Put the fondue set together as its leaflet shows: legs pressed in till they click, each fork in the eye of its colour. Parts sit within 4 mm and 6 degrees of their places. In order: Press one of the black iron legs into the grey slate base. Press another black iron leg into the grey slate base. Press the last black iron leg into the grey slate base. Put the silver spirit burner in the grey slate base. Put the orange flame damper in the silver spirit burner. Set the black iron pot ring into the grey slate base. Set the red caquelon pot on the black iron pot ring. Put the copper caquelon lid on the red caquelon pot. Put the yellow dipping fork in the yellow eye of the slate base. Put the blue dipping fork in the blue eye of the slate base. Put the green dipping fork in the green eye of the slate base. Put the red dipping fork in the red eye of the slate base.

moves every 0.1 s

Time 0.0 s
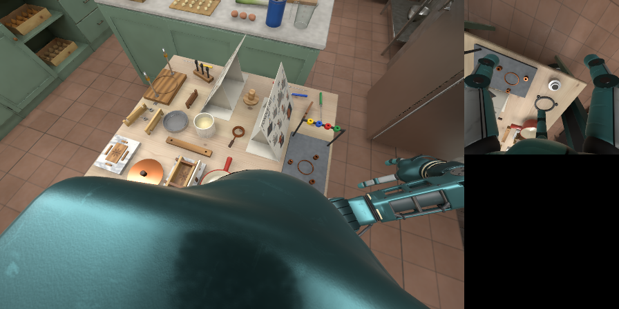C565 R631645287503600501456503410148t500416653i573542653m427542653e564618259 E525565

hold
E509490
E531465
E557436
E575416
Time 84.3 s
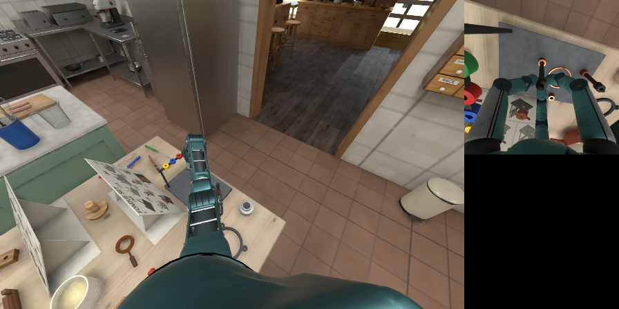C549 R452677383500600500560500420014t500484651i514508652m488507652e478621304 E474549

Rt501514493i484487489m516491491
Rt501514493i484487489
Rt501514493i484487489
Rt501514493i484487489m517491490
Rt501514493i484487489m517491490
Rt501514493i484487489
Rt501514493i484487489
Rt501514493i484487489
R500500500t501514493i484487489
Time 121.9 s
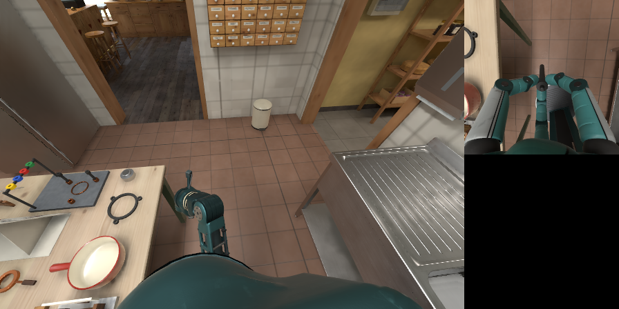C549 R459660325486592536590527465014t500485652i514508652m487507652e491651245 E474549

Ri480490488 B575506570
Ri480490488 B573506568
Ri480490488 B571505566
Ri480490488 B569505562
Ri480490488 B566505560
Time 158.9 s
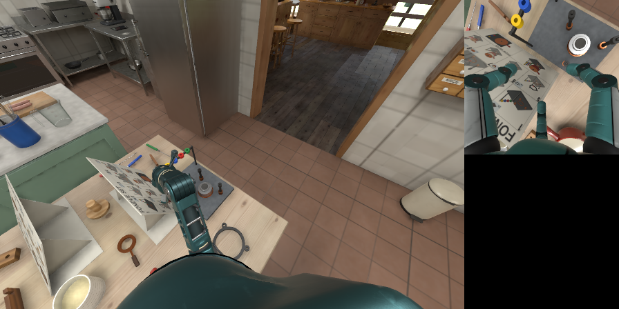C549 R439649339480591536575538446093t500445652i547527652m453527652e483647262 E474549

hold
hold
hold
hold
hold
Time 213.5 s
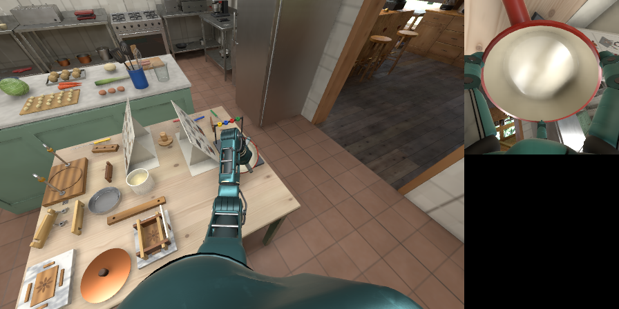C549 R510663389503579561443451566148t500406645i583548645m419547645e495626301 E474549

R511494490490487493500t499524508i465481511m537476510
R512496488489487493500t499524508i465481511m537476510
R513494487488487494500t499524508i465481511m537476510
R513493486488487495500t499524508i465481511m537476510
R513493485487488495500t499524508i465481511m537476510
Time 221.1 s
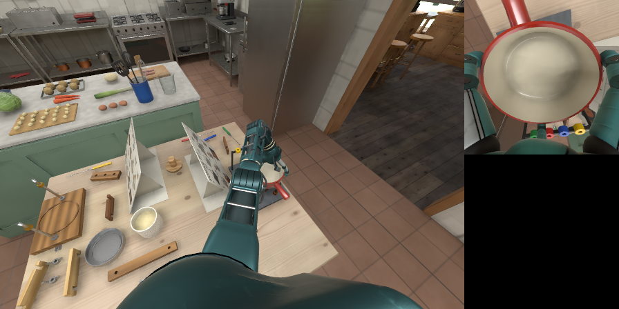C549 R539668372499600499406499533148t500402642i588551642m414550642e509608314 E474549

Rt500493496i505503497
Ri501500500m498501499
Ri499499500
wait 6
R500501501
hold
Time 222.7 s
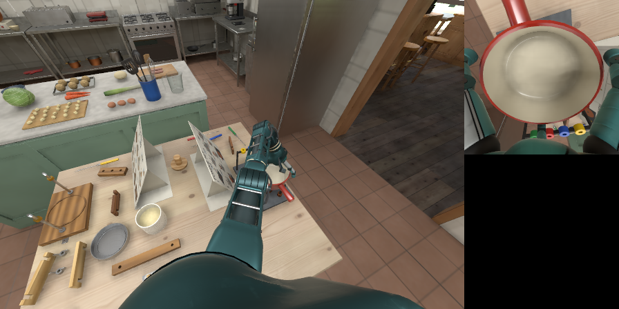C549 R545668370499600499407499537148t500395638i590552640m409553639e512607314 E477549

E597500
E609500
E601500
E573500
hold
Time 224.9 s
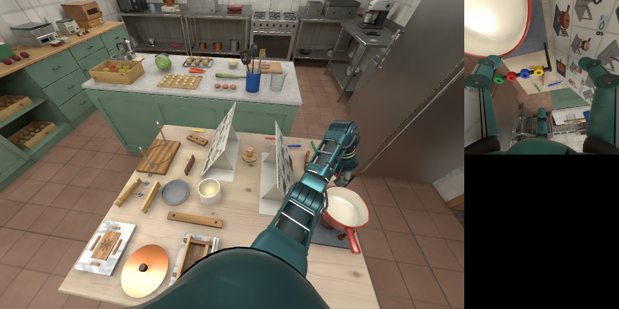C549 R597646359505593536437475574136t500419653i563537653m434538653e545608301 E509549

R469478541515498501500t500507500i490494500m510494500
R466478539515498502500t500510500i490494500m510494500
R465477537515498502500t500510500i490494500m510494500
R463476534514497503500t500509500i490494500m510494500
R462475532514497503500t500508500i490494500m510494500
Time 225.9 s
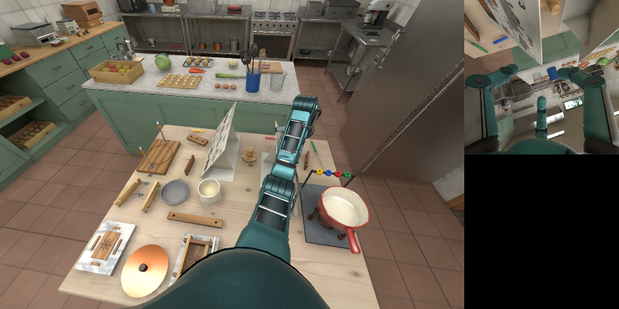C549 R557620395492563577436437545069t500449653i532518653m465520653e529610309 E509549

R452477520512494507500t500512500i495497500m505497500
R451479518511493507500t500512500m504497500
R450482515510493507500t500513500
R448482513510492508500t500506498i491495497m510494497
R448483511510492509500t500502500i499500500m501499500
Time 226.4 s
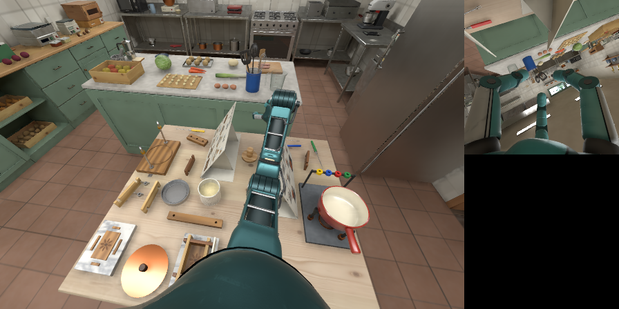C549 R530608405475545586441423524045t500467653i525515652m474515652e520611311 E509549

R447485510509491509500t500502500
R447489508508491510500i504502501
R446496505506493511500
R448503502503495512500
R452509499501497514500
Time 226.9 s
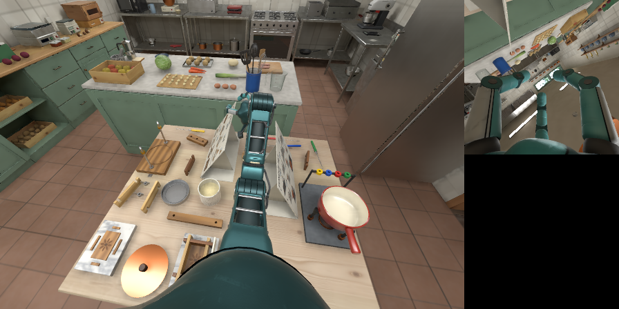C549 R502604409457528586455411507045t500469653i527516653m473515653e511615311 E509549

R456513496499500515500
R460516493497502514500
R461517491496502514500
R462517489496502514500
R463517487495502514500
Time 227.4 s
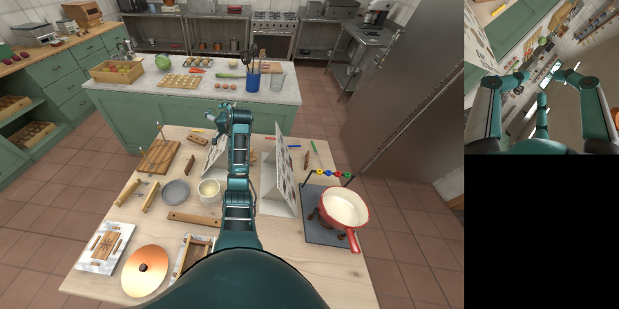C549 R480612405453520586480403512046t500469653i527516653m473515653e501623305 E509549

R464517486494502513500
R465518485493503513500
R467518484493503513500
R470517483493502512500
R481511489496501507500
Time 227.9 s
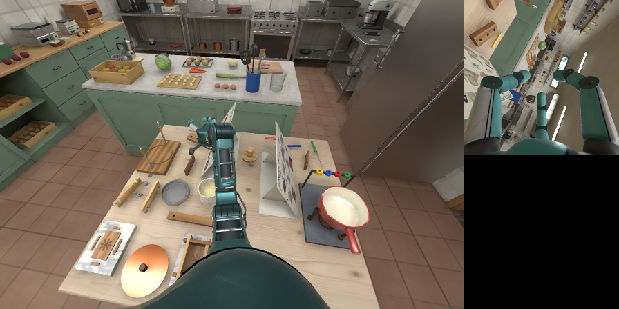C549 R462621397453519586504403524046t500469653i527516653m473515653e494630298 E509549

R493504496
hold
hold
hold
R487507491496501505500
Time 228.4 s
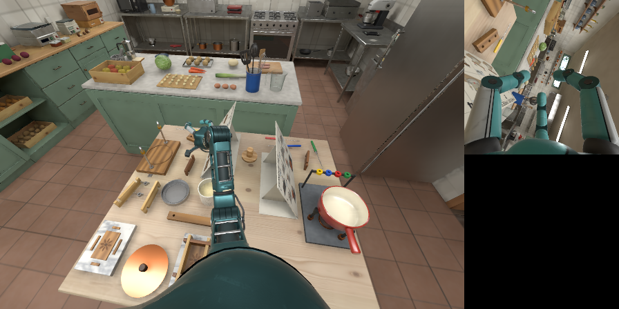C549 R460622396453519586506403525046t500469653i527516653m473515653e494631297 E509549

R474515482492502510500
R469520477491502511500
R471519476491503511500
R472520475490503511500
R473520474489502510500
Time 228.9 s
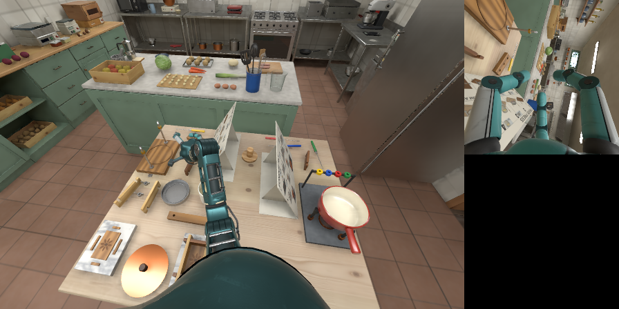C549 R446632385453524585526412539046t500469653i527516653m473515653e489637288 E509549

R475520473488502510500
R476520472488502509500
R476520471488503509500
R477520469488503508500
R479520468487502508500
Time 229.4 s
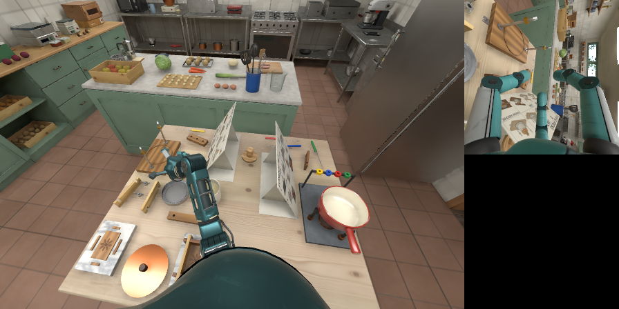C549 R432642370453534581542428555046t500469653i527516653m473515653e487642278 E509549

R481520467487502507500
R482520466486502507500
R483520465486502506500
R484519464486502506500
R485519463486502505500
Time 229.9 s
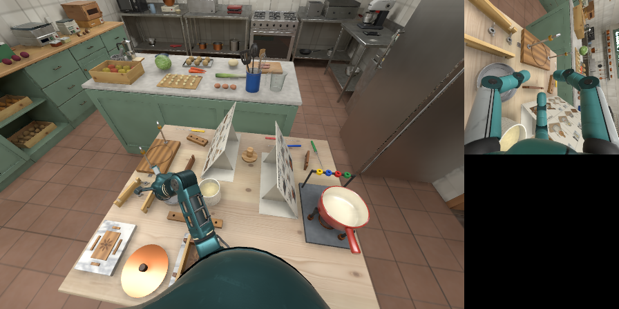C549 R423653351451548573552449568046t500469653i527516653m473515653e486646268 E509549

R487519462485502504500
R488518461485502504500
R490518461485502504500
R491518460485502503500
R493517459484502502500
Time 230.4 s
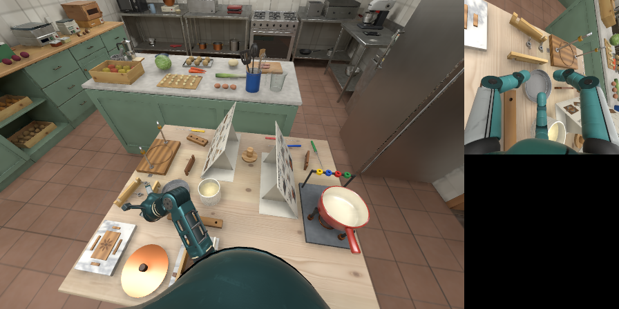C549 R416664330450563560558473577046t500469653i527516653m473515653e489649259 E509549

R494516459484502502500
R496515459485501501500
R498515458485501500500
R499514457484502500500
R501514457484502499500
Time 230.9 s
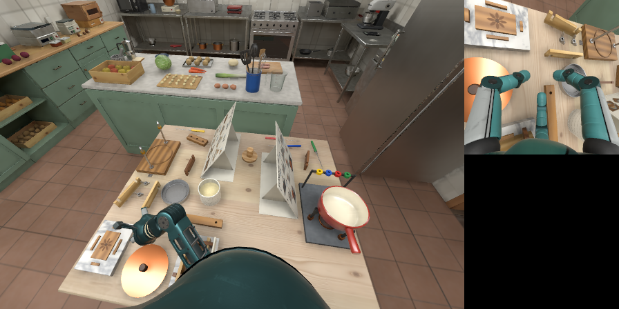C549 R414672307451577542561496579046t500469653i527516653m473515653e493650250 E509549

R503513457484501498500
R504512456484501498500
R506510457484502497500
R507510458484502496500
R507510463486501497500
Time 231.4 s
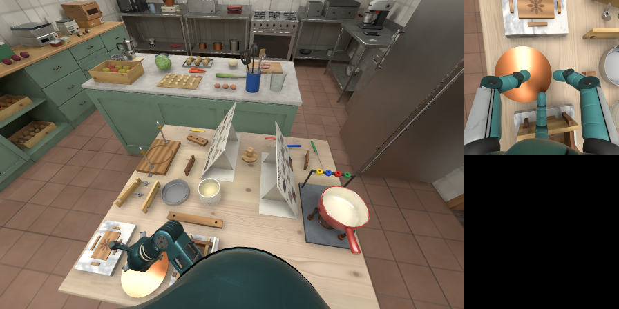C549 R417679284457588519565515575046t500469653i527516653m473515653e499651243 E509549

R504511471489501498500
R500513484494500498500
R496514495
R495511501499500500500
R496507502
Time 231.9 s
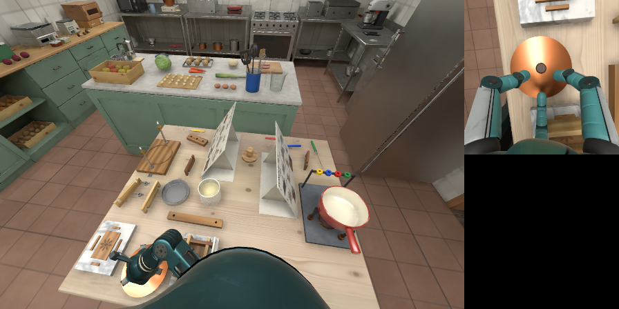C549 R417685276459591510565521573046t500469653i527516653m473515653e501651241 E509549

R498503501
hold
hold
R495514500
R489527501501499500500
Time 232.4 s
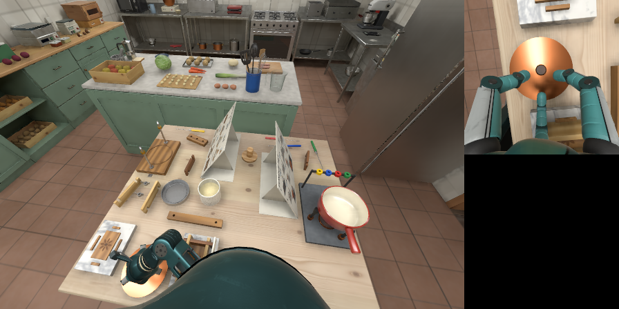C549 R415688276459591510566522572046t500469653i527516653m473515653e500651241 E509549

R487530502
R489525502
R491521502
R493517502
R496510501
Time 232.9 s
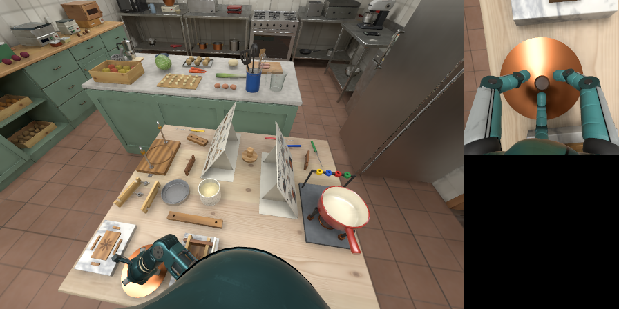C549 R410701277459591511565521573046t500469653i527516653m473515653e497651244 E509549

hold
Rm498501501
Rt500503500i498499500m501500501
Rt500505500i496497500m503498501
Rt500505500
R500501500t500505500i496497500m503498500
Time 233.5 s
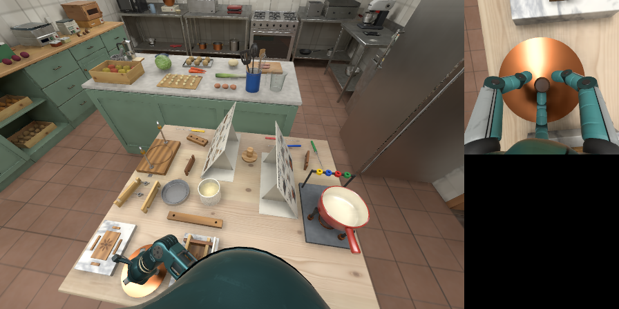C549 R409702277459590511565521573036t500473652i524514653m478513652e497651244 E509549

Rt500505500i496497500m504498500
Rt500505500i496497500m504498500
Rt500505500i495497500m499500500
Rt500505500i495497500
Rt500501500i499499500m501500500
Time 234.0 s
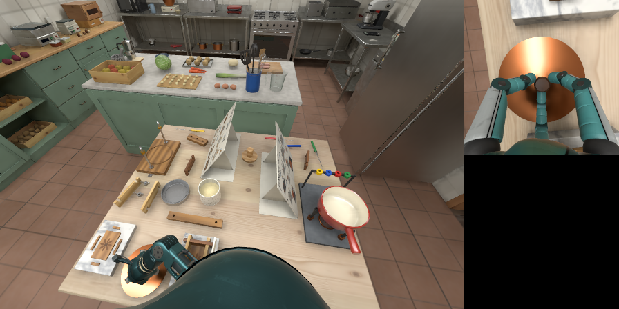C549 R409702277459590511565521573027t500480653i519511653m480512652e497651244 E509549

Rt500507496i490494494m512493495
Rt500514493i482490489m520488490
Rt500515493i481489489m520489490
Ri482490490
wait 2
R500489500
R500478500
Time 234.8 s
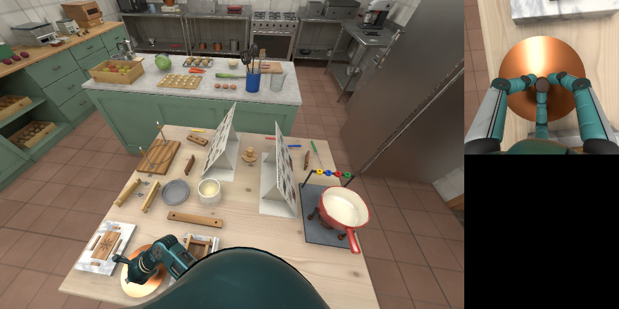C549 R410700277459591510565521573022t500482652i517510652m482510652e497651244 E509549

R499466501500501500500t500514493i480489489m520489489
R499457503i480489489
R498449506500502500500t500516492i478488487m522488487
R497447511500503500500t500518491i476487485m524486485
R495446516500505500500t500519490i475486484m525486484
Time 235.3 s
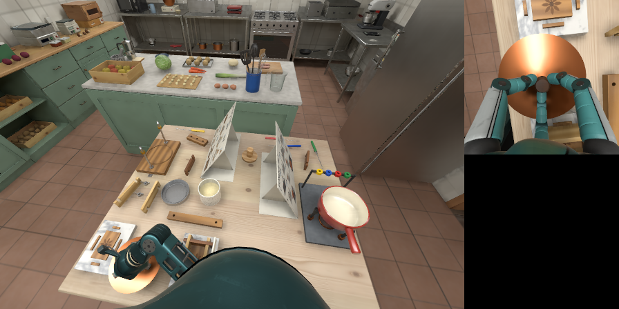C549 R409678280459591512567521571022t500482652i517510652m483510652e493651247 E509549

R495447521500507500500i475486484
R496450526500508500500i475486484m525486484
R498452530500509500500
R501456533500511500500
R504459537500512500500
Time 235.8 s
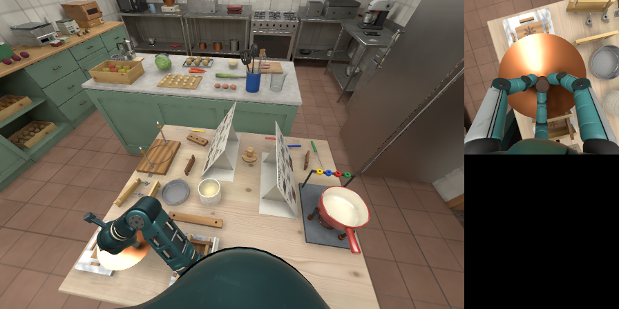C549 R408652294462591518577521560021t500482652i517510652m483510652e480647260 E509549

R507463541500513500500
R510466543501514500500
R515471545501515500500
R520475545501515500500
R525479544500515499500
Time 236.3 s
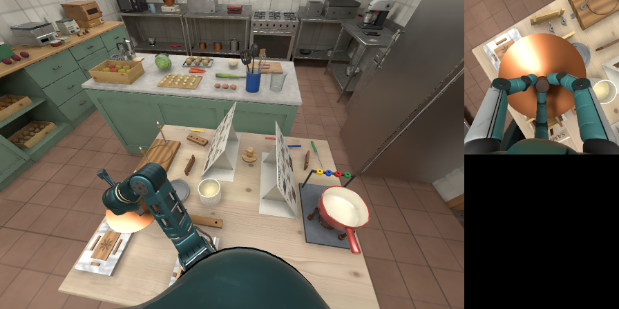C549 R415636317468591527590521538021t500483652i517510652m483510652e474639276 E509549

R529482543500515499500
R533486542501515500500i474487484
R537489539501515500500i474487484
R540491537500516500500i474487484
R542493535500515500500i474487484
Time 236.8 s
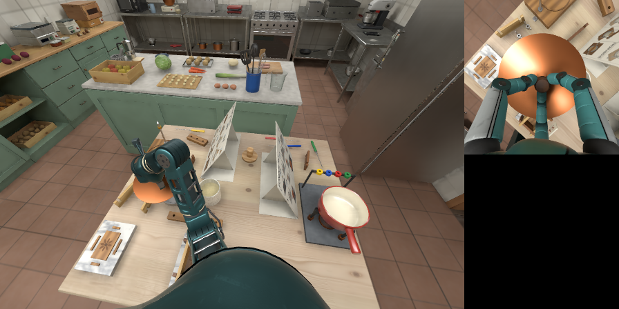C549 R433629339477591534597520512021t500482652i517510652m483510652e479635287 E509549

R544495532501515499500i474487484
R546497529501515499500i474487484
R548498526500515500500i474487484m526486484
R550498524500515500500i474487484m526486484
R551499521501515499500i474487484m526486483
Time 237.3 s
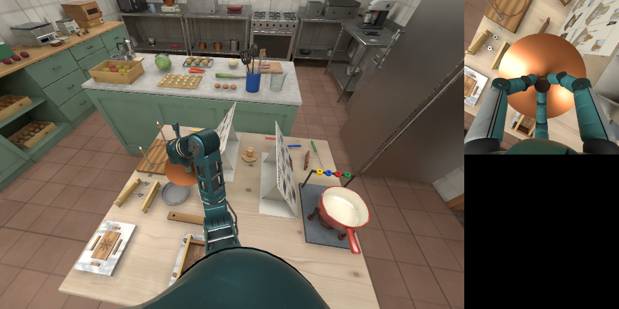C549 R458628354487591539597520485021t500482652i517510652m483510652e490634293 E509549

R552499518501515499500i474487484m526486484
R553499515500515500500i474487484m526486484
R553498512500514500500i474487484m526486483
R554498509500514499500i474487484m526486483
R552499507501513499500i474487484m526486483
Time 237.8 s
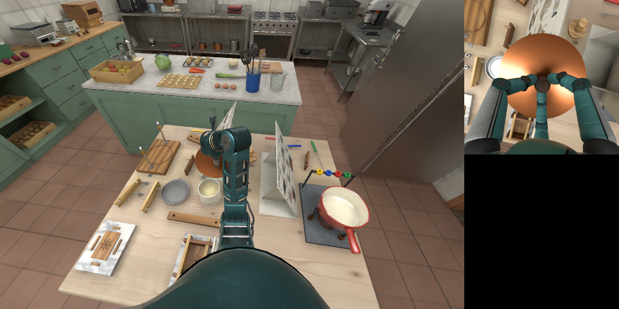C549 R483628361497591541591520463021t500482652i517510652m483510652e502633294 E509549

R533499503501509500500i474487484m526486483
Ri474487484m526486483
R499498499500500499500i474487484m526486483
Ri474488484m526486483
R499499500i474488484m526486483
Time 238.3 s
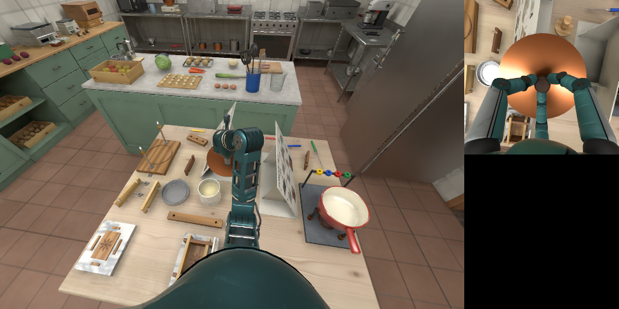C549 R495628363502591542587520454021t500482652i517510652m483510652e505634293 E509549

R504499500500501500500i474488484m526486483
R523499500500506500500t500518490i474488484m526486483
R544498499500511500500i474488484m526486483
R555498497500514500500i474488484m526486483
R556497494500514500500i474488484m526486483
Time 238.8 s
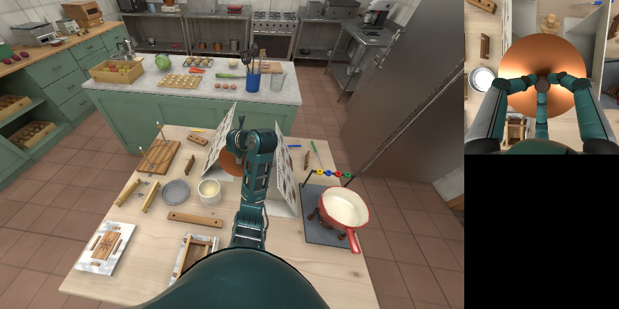C549 R510628362507591541580520443021t500483651i517510652m483510652e512633292 E509549

R555498491500514500500i474488484m526486483
R554498489500514500500i474488484m526486483
R553498486500514499500i474488484m526486483
R552497483501514499500i474488484m526487483
R551497480501514499500i474488484m526487483
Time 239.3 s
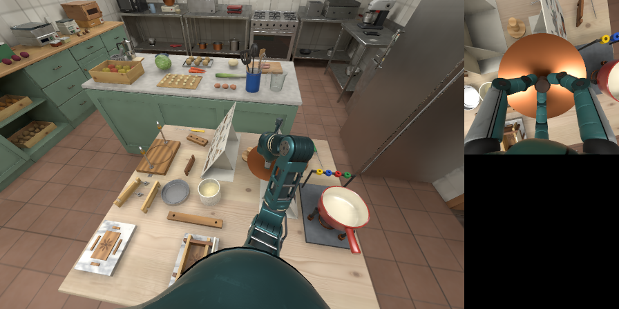C549 R539627356517591539563520425021t500483651i517510652m483510652e523633288 E509549

R551497478500514500500i474488484m526487483
R550497476500514500500i474488484m526487483
R549497474500513500500i474488484m526487483
R548497473500513499500i474488484m526487483
R548497473500512499500i474488484m526487483
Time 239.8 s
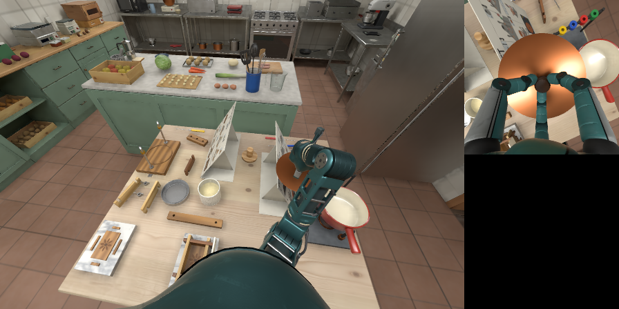C549 R565626343526591534543521412021t500483651i517510652m483510652e534633281 E509549

R548497473500512500500i474488484m526487483
R548497473500511500500i474488484m526487483
R549497475500511499500i474488484m526487483
R551498478500510499500i474488484m526487483
R552501482500508500500i474488484m526487483
